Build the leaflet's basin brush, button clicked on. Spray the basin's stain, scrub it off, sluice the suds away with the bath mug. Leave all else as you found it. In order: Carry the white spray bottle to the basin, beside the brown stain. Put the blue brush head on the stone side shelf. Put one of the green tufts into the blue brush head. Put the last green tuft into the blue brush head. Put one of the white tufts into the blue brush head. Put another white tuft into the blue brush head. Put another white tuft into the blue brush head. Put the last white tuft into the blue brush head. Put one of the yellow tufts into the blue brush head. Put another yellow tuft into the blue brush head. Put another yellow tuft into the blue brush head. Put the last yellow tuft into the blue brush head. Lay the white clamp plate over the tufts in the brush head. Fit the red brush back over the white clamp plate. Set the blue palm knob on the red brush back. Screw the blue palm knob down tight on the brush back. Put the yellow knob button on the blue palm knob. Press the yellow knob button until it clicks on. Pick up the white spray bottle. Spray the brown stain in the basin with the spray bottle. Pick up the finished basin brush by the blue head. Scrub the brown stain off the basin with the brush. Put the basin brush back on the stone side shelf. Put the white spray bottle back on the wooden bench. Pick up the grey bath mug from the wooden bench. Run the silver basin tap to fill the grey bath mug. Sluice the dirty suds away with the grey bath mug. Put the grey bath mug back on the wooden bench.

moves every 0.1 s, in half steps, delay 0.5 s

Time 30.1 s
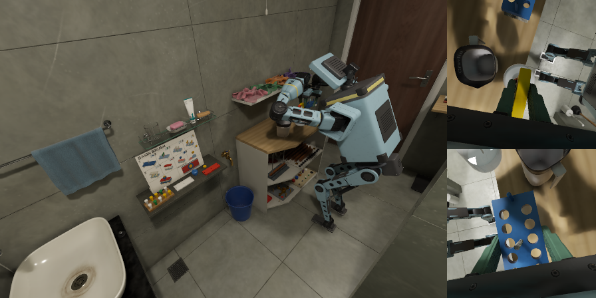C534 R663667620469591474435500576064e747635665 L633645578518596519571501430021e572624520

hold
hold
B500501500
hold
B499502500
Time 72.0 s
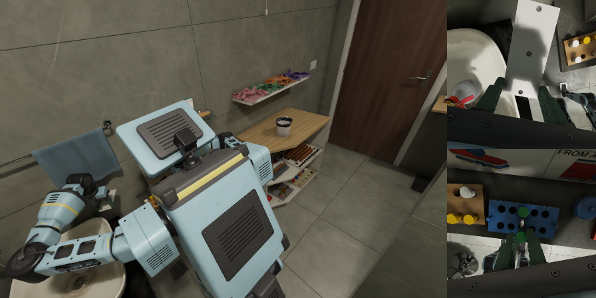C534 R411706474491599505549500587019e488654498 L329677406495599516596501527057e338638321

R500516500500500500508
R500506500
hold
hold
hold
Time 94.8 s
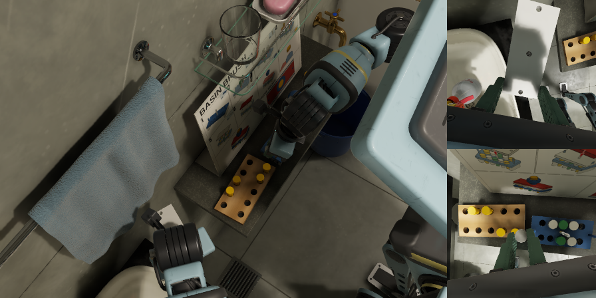C564 R519757377472595512539500592019e589711423 L468734303491599514587500550057e498695223

hold
hold
hold
R500510500
R499522498
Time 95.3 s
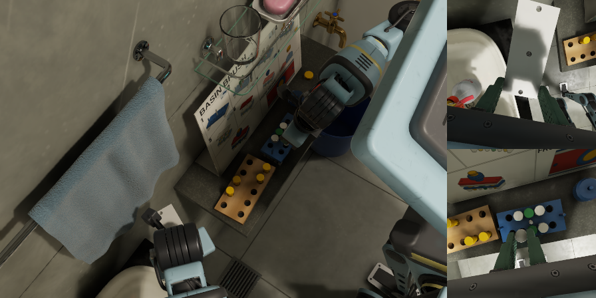C564 R527763385475595518558499581019e596714428 L468734303491599514587501550057e498695223

R500530500
R500526500500500500510
R500516500500500500508
hold
hold
hold
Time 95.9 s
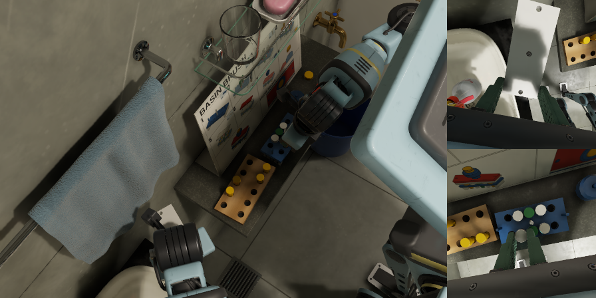C564 R527766384475595518558499582019e596716427 L468734303491599514587501550057e498695223

hold
hold
hold
R499472498500496500500
R496448495499492498509
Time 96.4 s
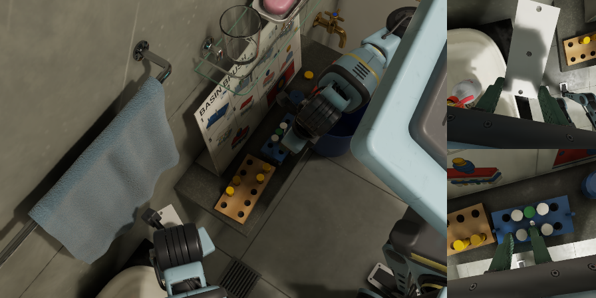C564 R527769384475595518558499582028e596718427 L468734303491599514587501550057e498695223

R488458484498476497500
R478484474499460496500e483480491
R474500470499454496500
R474502470498452494500
R475504471498452494500
R474502470499452496500
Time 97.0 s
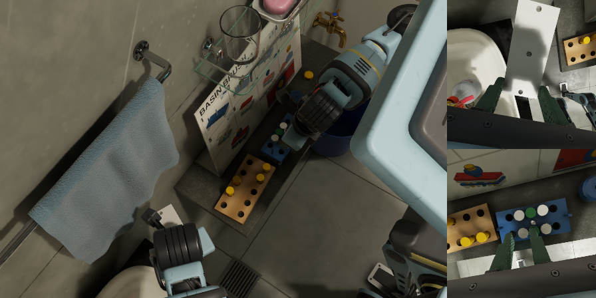C564 R527762384475595516554500584035e595714427 L468734303491599514587501550057e498695223

R474504470499452496500
R477504470499452493500
R480502475499458496500
R483502478500466497500e483492485
R490502487499480498500
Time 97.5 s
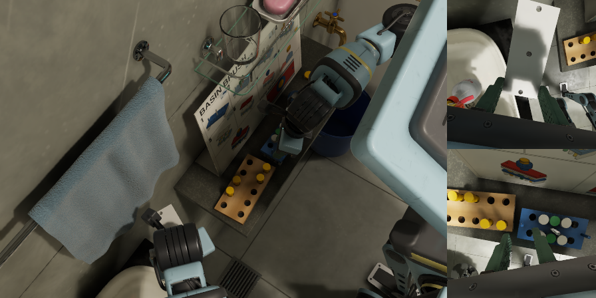C564 R520762376475597504513499599036e590712424 L468734303491599514587501550057e498695223

hold
R500500503500500500500
hold
R500504500
R500522500
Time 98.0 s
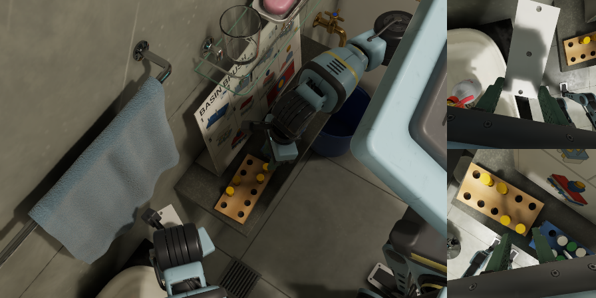C564 R514763369480598495475500597036e585711419 L468734303491599514587501550057e497695223

R500540500
R498544501
R499538498
R500522500503502500500
hold
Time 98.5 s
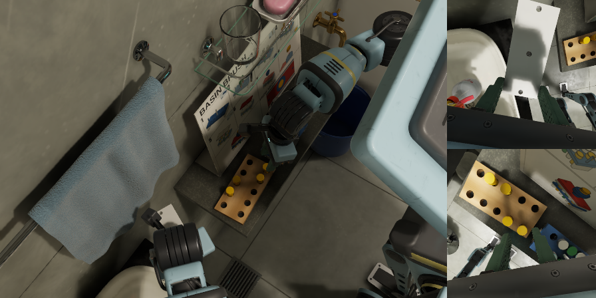C564 R514764369480598494474500597036e585712419 L468734303491599514587501550057e498695223

R500498500500500500500
R500498500500500500479
R498500501500500500500
hold
hold
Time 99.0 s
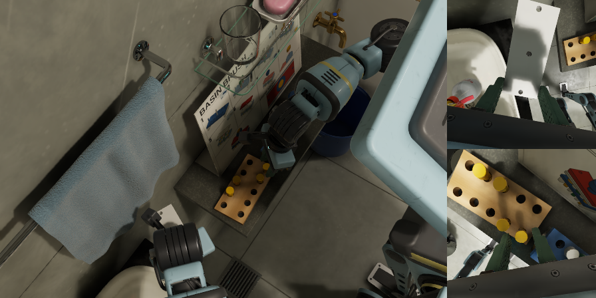C564 R514773369480598495475499597036e586716418 L468734303491599514587501550057e498695223

hold
R500500500500500500495
hold
hold
R502466499
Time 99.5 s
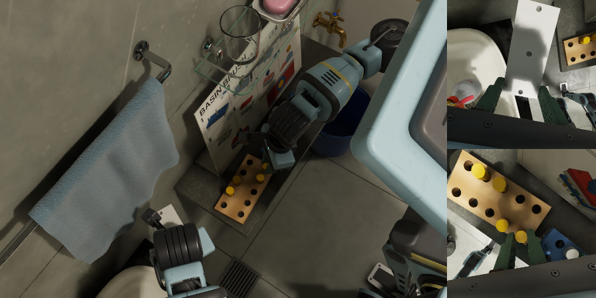C564 R514772369480598495475500597019e586716418 L468734303491599514587501550057e498695223

R502432503
R511420524e513454523
R524428550e531456540
R533442573
R540460585
R541478592498500501500
R542492594
R539500583e566494540
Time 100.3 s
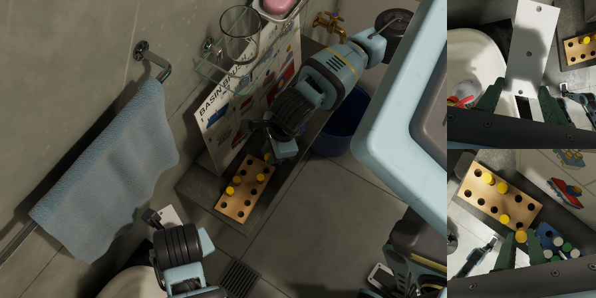C564 R516757374480598495475499597019e588708423 L468734303491599515587500550057e498695223

R533502568
R517522538
R505544514
R498554501
R497548500
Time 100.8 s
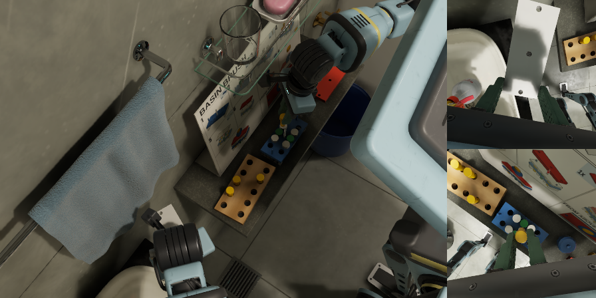C564 R527752398479598495475500597019e606706436 L468734303491599514587501550057e498695223

R502530499
hold
R500500500
hold
hold
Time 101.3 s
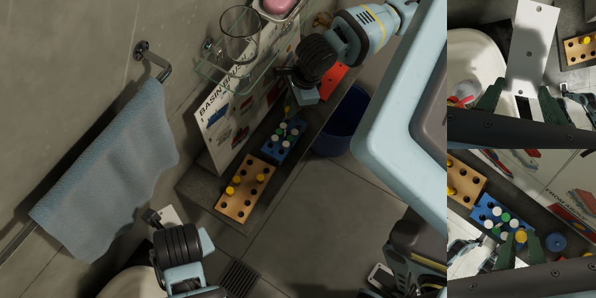C564 R530762403480598495475500597019e610711437 L468734303491599514587501550057e498695223

R500508500
R500516500
R500522500
R500520500
R500520500
R500520500500500500510
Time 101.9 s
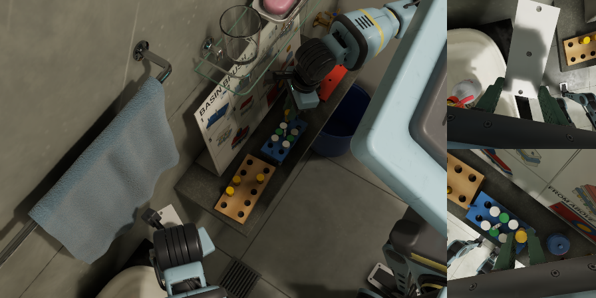C564 R530763403480598495475500597019e610712437 L468734303491599514587501550057e498695223

R500514500500500500508
hold
hold
hold
hold
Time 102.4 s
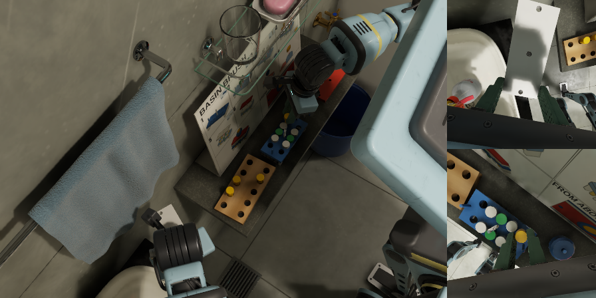C564 R530769403480598495475500597020e611714437 L468734303491599514587501550057e498695223

R500466500
R499436496500502500509
R487442470500516500500e474468492
R473472442499534498500e449482476
R462494425499544498500e433496463
